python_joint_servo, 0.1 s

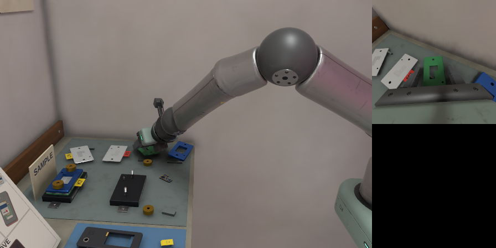R joints -18 58 -46 97 154 -2 85, 672 -265 884, 45 -61 -65, -83 -56 -5, 67. Torso joints 515. Base. Camera 523 627 1337, 2 -92 -38, -100 -4 4
arm.servo_j([-0.321, 1.014, -0.808, 1.690, 2.683, -0.030, 1.478])
arm.gripper.move(0.067)
torso.move(0.515)
base.move(0.000, 0.000, 0.000)

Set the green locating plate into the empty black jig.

arm.gripper.move(0.048)
